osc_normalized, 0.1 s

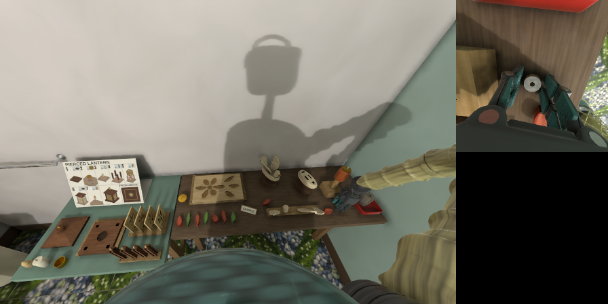R 525 -740 21, 2 0 -100, -98 22 -1, 43. Camera 133 -20 917, 72 -6 -69, -9 -100 -1

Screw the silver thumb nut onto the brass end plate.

[-0.004, 0.001, -0.001, 0.000, 0.000, 0.000, 0.70]
